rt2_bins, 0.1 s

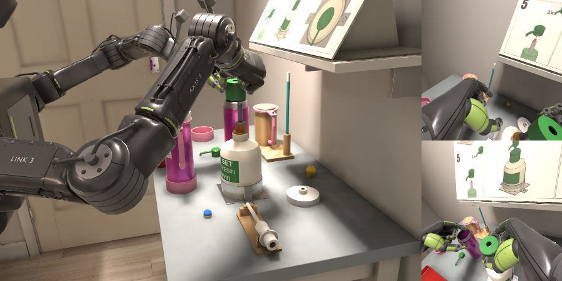R 589 -72 283, -10 73 -68, 99 11 -3, 26, tips 15 19 125, 15 75 125, 7 45 62, -10 43 56, -22 42 50. L 600 43 259, 47 -57 -68, -78 -63 -1, 34, tips 14 -13 124, 15 -81 126, 7 -44 74, -10 -40 66, -22 -39 59. Base. Camera 377 -855 446, 17 92 -34, 98 -20 -5

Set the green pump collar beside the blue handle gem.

0 112 118 124 132 134 116 225 128 128 128 128 128 128 128 128 128 128 128 128 128 128 128 128 128 128 128 128 128 165 128 128 128 128 128 128 128 128 128 128 128 128 128 128 128 128 128 128
